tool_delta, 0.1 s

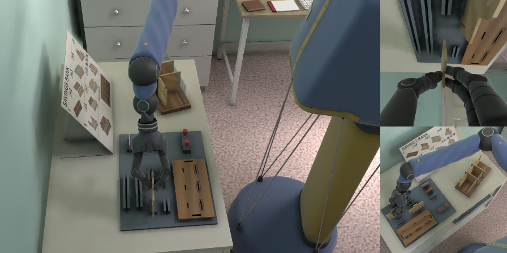R -48 1172 854, 11 87 -49, 99 -5 14, 0, tips 0 -12 176, 15 9 177, -15 9 178. Camera 2110, 4 73 69, 100 -6 0

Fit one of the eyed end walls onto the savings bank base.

R514499481503499505500t500529484i500478489m500478488
